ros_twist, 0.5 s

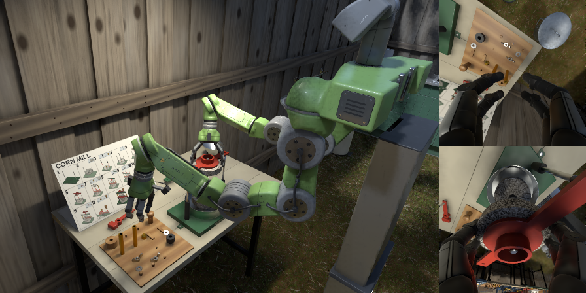R 574 -7 253, -22 25 -94, -76 -65 0, 103, tips 19 -60 148, 18 59 147, -18 65 147, -18 -69 147. L 508 397 246, 12 7 -99, -50 87 0, 30, tips 19 23 147, 18 -23 147, -18 -23 147, -18 23 146. Base. Camera -191 862 932, 56 -69 -46, -75 -66 7

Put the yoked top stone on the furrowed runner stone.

right_twist: {linear: {x: -0.003, y: -0.001, z: -0.027}, angular: {x: 0.00, y: -0.01, z: 0.00}}
right_gripper: {position: 0.088}
right_thumb: {thumb_x: 0.000, thumb_y: 0.000, thumb_z: 0.000}
right_index: {index_x: 0.000, index_y: 0.000, index_z: 0.000}
right_middle: {middle_x: 0.000, middle_y: 0.000, middle_z: 0.000}
right_ring: {ring_x: 0.000, ring_y: 0.000, ring_z: 0.000}
left_twist: {linear: {x: 0.000, y: 0.000, z: 0.000}, angular: {x: 0.00, y: 0.00, z: 0.00}}
left_gripper: {position: 0.031}
left_thumb: {thumb_x: 0.000, thumb_y: 0.000, thumb_z: 0.000}
left_index: {index_x: 0.000, index_y: 0.000, index_z: 0.000}
left_middle: {middle_x: 0.000, middle_y: 0.000, middle_z: 0.000}
left_ring: {ring_x: 0.000, ring_y: 0.000, ring_z: 0.000}
cmd_vel: {linear: {x: 0.000, y: 0.000}, angular: {z: 0.000}}
